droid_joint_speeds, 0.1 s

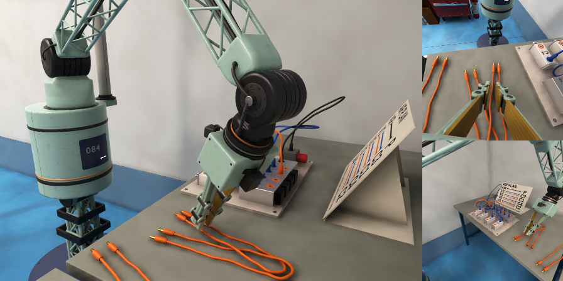R joints 17 61 78 1 71 2, 761 -217 846, -47 16 -86, 33 94 0, 16. Torso joints 155. Base. Camera 1077 -735 1208, -48 83 -29, 87 50 0

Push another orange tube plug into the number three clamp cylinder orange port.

[0.00, 0.05, 0.00, 0.00, -0.05, 0.00, 0.91, 0.000, 0.000, 0.000, 0.00]
